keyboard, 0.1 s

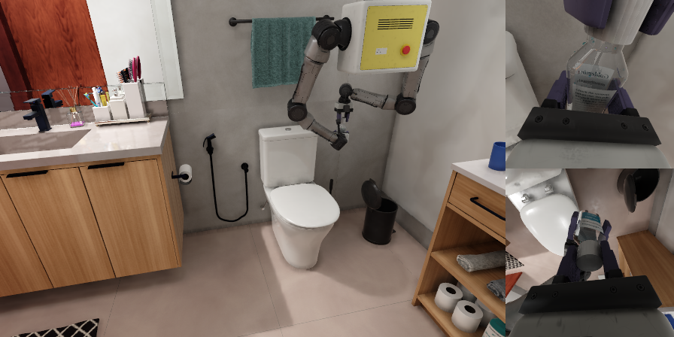R 525 487 1645, 0 100 -2, 100 1 10, 35. L 528 581 1653, 35 5 94, 94 -1 -35, 60. Base. Camera 1385, -1 44 90, 100 3 0

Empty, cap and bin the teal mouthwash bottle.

R> f9 w1 x35 L> f10 w1 x9
